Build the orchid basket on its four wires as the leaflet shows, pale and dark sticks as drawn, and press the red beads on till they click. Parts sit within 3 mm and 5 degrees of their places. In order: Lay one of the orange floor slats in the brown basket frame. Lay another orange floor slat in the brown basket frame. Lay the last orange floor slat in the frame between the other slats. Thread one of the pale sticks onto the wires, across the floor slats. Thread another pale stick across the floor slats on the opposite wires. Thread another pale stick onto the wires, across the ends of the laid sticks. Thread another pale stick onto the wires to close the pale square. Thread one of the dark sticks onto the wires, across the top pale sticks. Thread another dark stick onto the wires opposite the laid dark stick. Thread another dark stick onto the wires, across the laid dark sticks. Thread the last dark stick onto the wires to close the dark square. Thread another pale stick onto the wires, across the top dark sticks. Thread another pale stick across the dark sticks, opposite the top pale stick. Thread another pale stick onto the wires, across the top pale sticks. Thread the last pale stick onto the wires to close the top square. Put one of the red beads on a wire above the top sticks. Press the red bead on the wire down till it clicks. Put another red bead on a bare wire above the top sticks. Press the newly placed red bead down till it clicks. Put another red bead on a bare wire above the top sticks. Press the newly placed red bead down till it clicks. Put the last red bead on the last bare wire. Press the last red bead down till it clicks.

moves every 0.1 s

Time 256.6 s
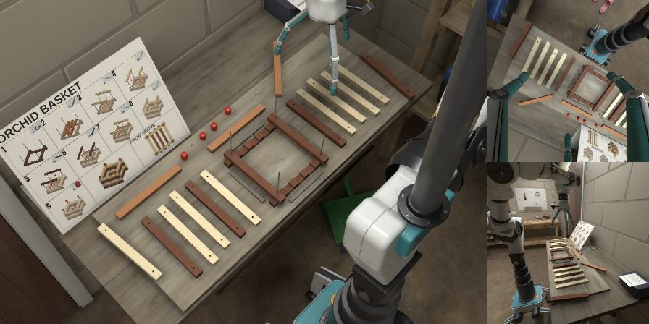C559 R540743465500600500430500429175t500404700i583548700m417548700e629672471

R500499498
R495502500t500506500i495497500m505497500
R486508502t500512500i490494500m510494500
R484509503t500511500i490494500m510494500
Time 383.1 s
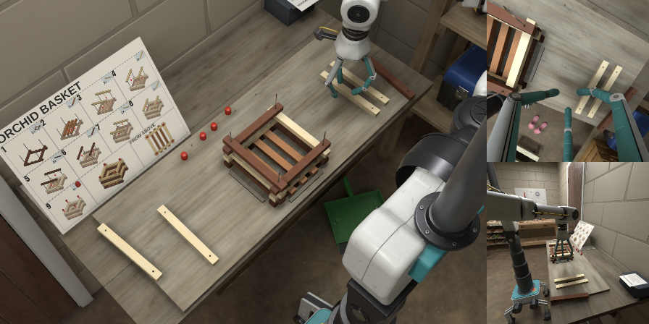C559 R563783478501600501576498565042t500473699i524514700m477514699e647696458

R557507549500502500500
R557510549500502501500
R556514548500502501500e520502484
R554518546500502501500
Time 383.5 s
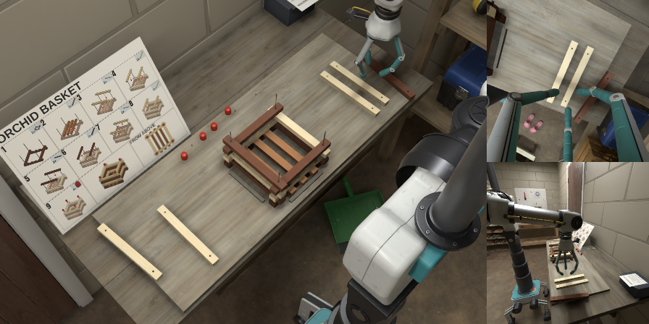C559 R583787497500600500578500563042t500473699i524514700m477514699e657695451

R547526539500502500500
R537532531
R522531519
R510525508
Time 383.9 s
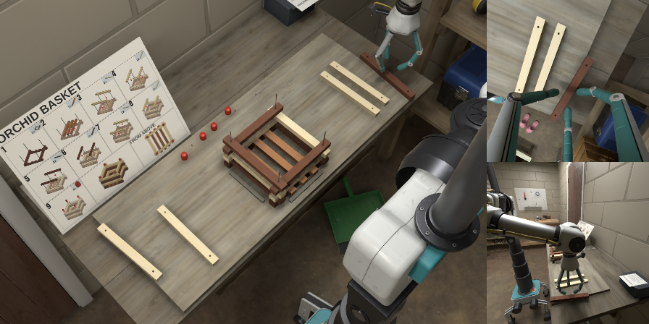C559 R598798509500600499579501561042t500473699i524514700m477514699e658697450

R503514501
hold
hold
hold
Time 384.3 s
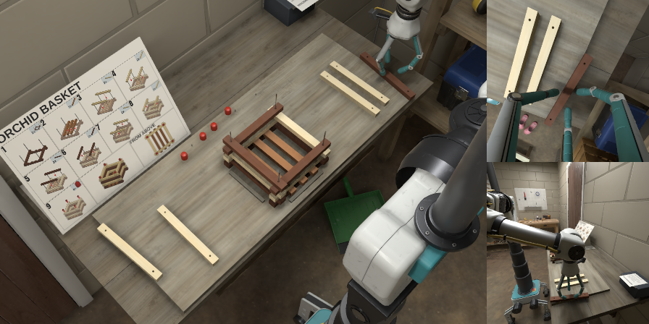C559 R599802510500600500579500561042t500473699i524514700m477514699e658698450

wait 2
R499498498
hold
R499498499
R499498499
hold
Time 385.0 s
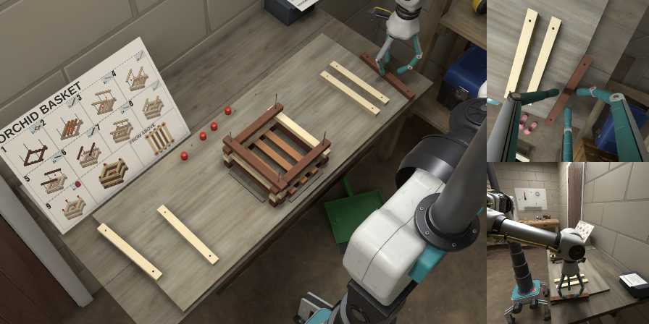C559 R598802510500600500579500561042t500473699i524514700m477514699e657698451

hold
R501504499
R502511499
R502516499
R501515499
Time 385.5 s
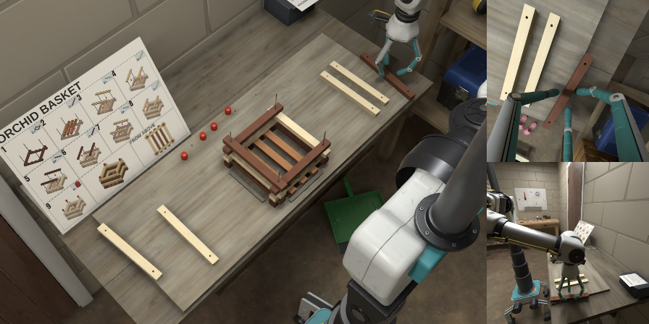C559 R599806510500600500579500561042t500473699i524514700m477514699e657698451

R500510499
hold
hold
hold
